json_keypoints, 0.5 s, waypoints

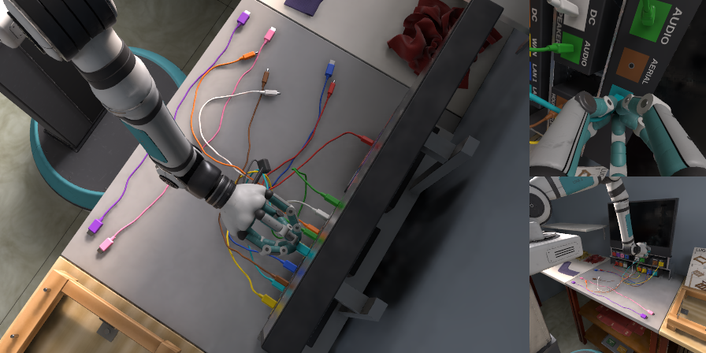R 737 -118 232, 95 -1 -30, 24 -59 77, 8, tips 0 -14 147, 8 -3 143, 6 9 141, -7 11 145, -17 -6 142. Base. Camera 748 -245 1274, -11 19 -98, 85 53 1
{"arm": {"points": [622.9, -117.2, 268.2, 733.8, -109.6, 220.8, 740.7, -126.4, 242.7], "thumb": [0.0, -13.9, 146.6], "index": [8.3, -2.8, 143.1], "middle": [5.5, 8.8, 141.0], "ring": [-6.5, 10.5, 144.9], "little": [-16.5, -5.6, 142.0]}, "base": [0.0, 0.0, 0.000]}

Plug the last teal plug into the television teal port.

{"arm": {"points": [616.6, -118.3, 277.4, 719.1, -99.9, 209.9, 737.6, -137.8, 257.7], "thumb": [0.0, -29.3, 147.2], "index": [27.7, -8.9, 146.9], "middle": [17.3, 23.6, 146.6], "ring": [-18.4, 25.5, 146.7], "little": [-27.8, -8.6, 147.1]}, "base": [-0.3, 0.0, 0.000]}
